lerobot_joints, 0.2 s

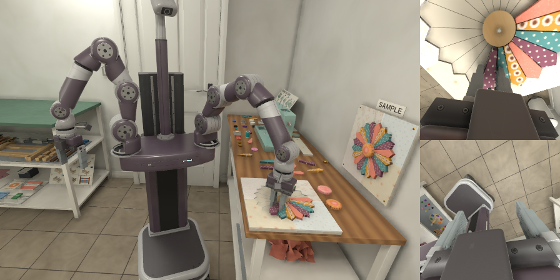R joints 81 -11 20 138 0 32 -48, 93 -393 128, 0 0 -100, -56 -83 0, 94. L joints 23 29 27 86 0 39 102, 449 353 38, -1 0 -100, 82 57 -1, 24. Torso joints 611. Base. Camera 1017 -108 576, -88 29 -38, 30 95 3
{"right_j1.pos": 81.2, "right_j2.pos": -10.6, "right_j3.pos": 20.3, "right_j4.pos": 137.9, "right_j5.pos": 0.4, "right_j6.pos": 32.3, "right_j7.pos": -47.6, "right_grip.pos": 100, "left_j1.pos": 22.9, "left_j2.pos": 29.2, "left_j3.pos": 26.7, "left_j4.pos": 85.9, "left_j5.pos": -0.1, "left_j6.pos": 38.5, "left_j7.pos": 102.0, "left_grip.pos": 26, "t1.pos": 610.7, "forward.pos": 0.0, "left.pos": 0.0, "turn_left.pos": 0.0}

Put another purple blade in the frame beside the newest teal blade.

{"right_j1.pos": 81.2, "right_j2.pos": -10.6, "right_j3.pos": 20.3, "right_j4.pos": 137.9, "right_j5.pos": 0.4, "right_j6.pos": 32.3, "right_j7.pos": -47.6, "right_grip.pos": 100, "left_j1.pos": 23.3, "left_j2.pos": 29.1, "left_j3.pos": 26.8, "left_j4.pos": 86.1, "left_j5.pos": -0.2, "left_j6.pos": 38.2, "left_j7.pos": 101.8, "left_grip.pos": 20, "t1.pos": 610.7, "forward.pos": -0.2, "left.pos": 0.1, "turn_left.pos": 0.0}
